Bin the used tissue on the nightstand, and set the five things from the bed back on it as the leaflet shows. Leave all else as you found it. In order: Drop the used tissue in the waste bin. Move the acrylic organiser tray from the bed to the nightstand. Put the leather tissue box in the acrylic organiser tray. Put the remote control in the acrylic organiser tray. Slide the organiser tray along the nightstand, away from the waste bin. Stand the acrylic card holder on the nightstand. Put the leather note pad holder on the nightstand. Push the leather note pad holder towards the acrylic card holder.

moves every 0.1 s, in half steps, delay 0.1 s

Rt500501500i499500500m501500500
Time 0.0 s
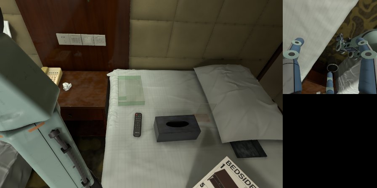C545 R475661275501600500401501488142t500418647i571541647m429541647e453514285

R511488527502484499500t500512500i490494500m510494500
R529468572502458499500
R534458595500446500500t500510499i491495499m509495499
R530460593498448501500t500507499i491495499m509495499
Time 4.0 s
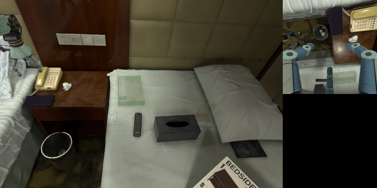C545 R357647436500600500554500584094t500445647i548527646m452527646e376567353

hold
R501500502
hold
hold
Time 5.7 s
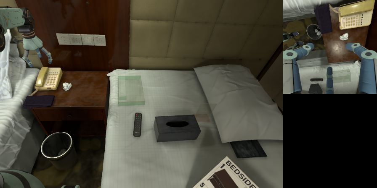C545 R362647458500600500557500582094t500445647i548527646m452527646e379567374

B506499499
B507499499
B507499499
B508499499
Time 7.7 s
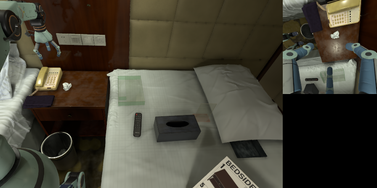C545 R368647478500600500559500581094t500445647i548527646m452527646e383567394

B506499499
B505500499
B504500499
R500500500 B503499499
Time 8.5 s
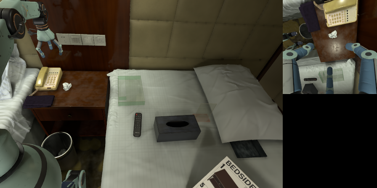C545 R369647482500600500559500581094t500445647i548527646m452527646e383567398

B501500499
B502500499
B503500499
B503499500
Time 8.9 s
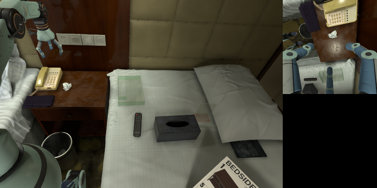C545 R369647482500600500559500580094t500445647i548527646m452527646e384567398

B503499500
B504499499
B504500499
B505500499
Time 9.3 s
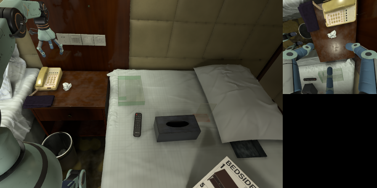C545 R370647484500600500560500580094t500445647i548527646m452527646e384567400

B505499499
B505499499
B505499499
B505499499
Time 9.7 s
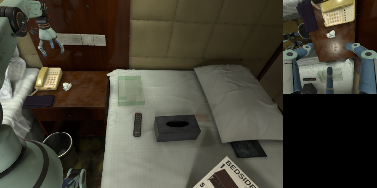C545 R370647486500600500560500580094t500445647i548527646m452527646e384567402

B505499499
B505499499
B500500500
hold
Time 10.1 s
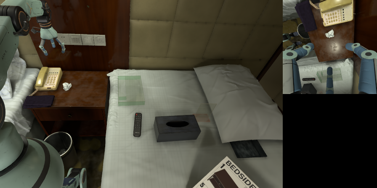C545 R371647489500600500560500580094t500445647i548527646m452527646e385567404

hold
hold
hold
hold
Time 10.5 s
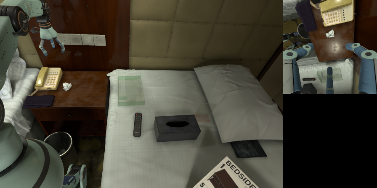C545 R371647488500600500560500580094t500445647i548527646m452527646e385567403

hold
hold
hold
hold
hold
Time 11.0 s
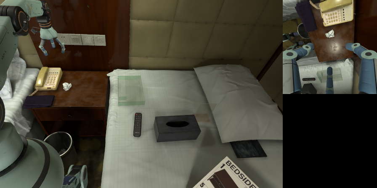C545 R371647488500600500560500580094t500445647i548527646m452527646e385567404

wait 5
B499500500
B497500501
B495501501
B495501501
B500500500
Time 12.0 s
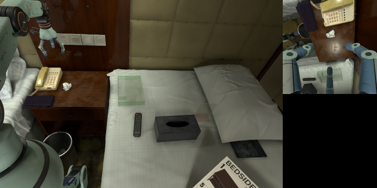C545 R370647486500600500560500580094t500445647i548527646m452527646e384567402

R500504500
R501514501e500514500
R500522497e500532497
R500528494e500546497
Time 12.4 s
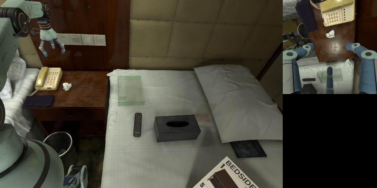C545 R370650486500600500560500580094t500445647i548527646m452527646e384570402

R500534500e499552499
R500546503e500560500
R500552503e500562500
R500554500e500562500
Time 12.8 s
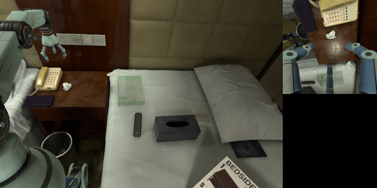C545 R370660486500600500560500580094t500445647i548527646m452527646e384583402

R500552500e500556500
R500550500e500552500
R499544501e500548500
R499542501500500500500e501544501
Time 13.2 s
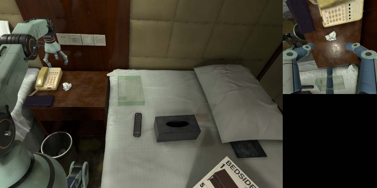C545 R370671486500600500560500580094t500445647i548527646m452527646e384595402

R500544500e500540503
R501544501e501536501
R501546501e500534503
R500538500e500526503
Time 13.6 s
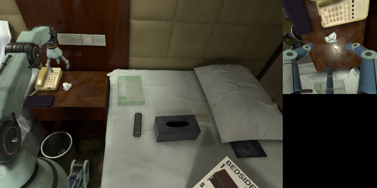C545 R370681487500600500560500580094t500445647i548527646m452527646e384604402

R499540501e500526503
R500544500e501528504
R500544500e501524504
R500544500e501524504
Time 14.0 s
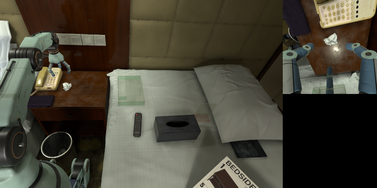C545 R370691487500600500560500580094t500445647i548527646m452527646e385609403

R500540500e501522504
R500542500e501522504
R500542500e501522504
R500538500e500522503
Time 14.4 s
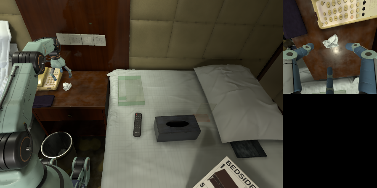C545 R370700487500600500560500580094t500445647i548527646m452527646e385614404

R500534500e503520503
R500524500e500514500
R500516497e500508500
R500508500
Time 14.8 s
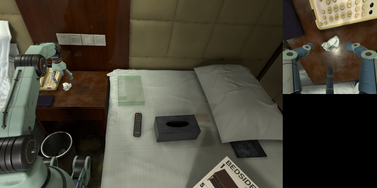C545 R370706487500600500560500580094t500445647i548527646m452527646e385617405

R500504500
hold
hold
R501526504t500502500i498499500m502499500
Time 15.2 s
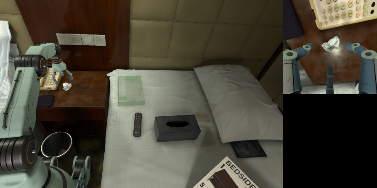C545 R370706487500600500560500580094t500445647i548527646m452527646e385617405

R501550507t500505500i495497500m505497500
R502560509t500501500i498499500m502499500
R502558509t500501500
R502558509t500499500i501501500m499501500
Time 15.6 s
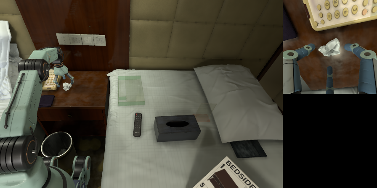C545 R371718488500600500560500580088t500447647i545526646m455526646e385627407

R500554508
R500534506
hold
hold
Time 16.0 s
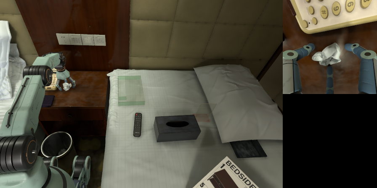C545 R371725489500600500560500580089t500447647i545526646m455526646e384635408

Rt500506500i494497500m505497500
Rt500512500i489494500m511494500
Rt500512500
Rt500501500i498499500m502499500
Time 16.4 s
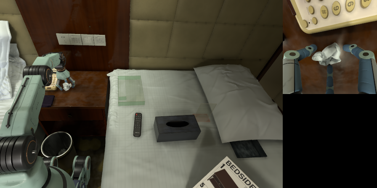C545 R371725489500600500560500580070t500457647i537522646m463522646e384634408

Rt500505499i493496499m506496499
Rt500502500i498499500m502499500
Rt500507499i493496499m507496499
Rt500502501i499499501m501499501
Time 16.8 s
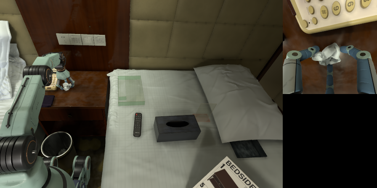C545 R371725489500600500560500580061t500461646i533519646m467519646e384634408

Rt500503500i496497500m504498500
Rt500499501i501501501m499501501
Rt500506500i496498500m504497500
Rt500512500i490494500m510494500
Rt500513500
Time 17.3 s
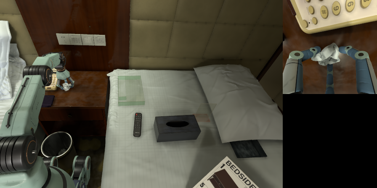C545 R371725489500600500560500580048t500468647i528516647m472516647e384634408

Rt500512500i490494500m510494500
Rt500512500i490494500m510494500
Rt500513500i490494500m510494500
Rt500502499i497498499m504498499
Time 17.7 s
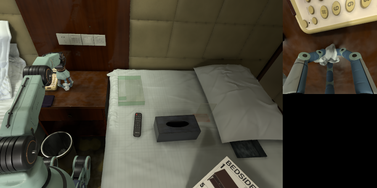C545 R371725489500600500560500580019t500484647i516509647m484509647e384634408

Rt500505498i493496497m507496497
Rt500509496i489494494m511494494
Rt500512496i487493494m513493494
Rt500508497
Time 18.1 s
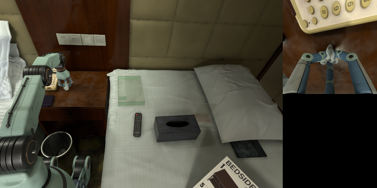C545 R371725489500600500560500580003t500491645i508505644m492505644e384634408

hold
R500494500t500506497
R500464500
R500432500
R500414500
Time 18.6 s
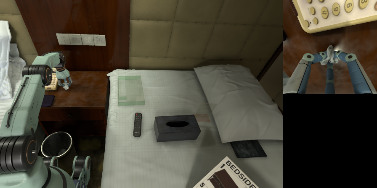C545 R371720490500600500560500580003t500491645i508505644m492505644e385629407

R500422500
R500450500500500500500
hold
hold
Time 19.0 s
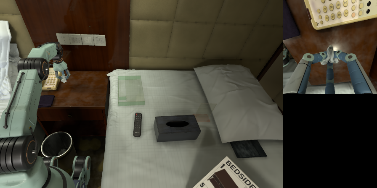C545 R371706490500600500560500580003t500491645i508505644m492505644e385622406

hold
hold
hold
R488500454499500499500
R478500410496500498500
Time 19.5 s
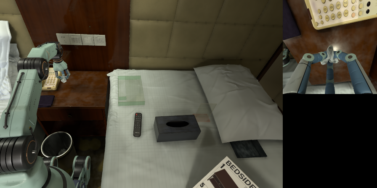C545 R371707488500600500560500580003t500491645i508505644m492505644e384617404

R476496395495498497500
R479500395492498497500
R481500383492500497500
R483500373492500497500
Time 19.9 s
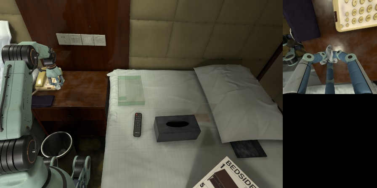C545 R366707465502600496559502581003t500491645i508505644m492505644e382595394

R485502366490500498500
R488508366489500497500
R491518373489500497500
R493530388490500498500
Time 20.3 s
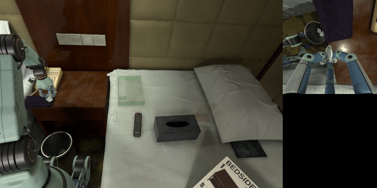C545 R362708436505599490559505580003t500491645i508505644m492505644e381582384

R497546404492500497500
R500558414492500497500
R501564432493500498500
R503568446493500498500
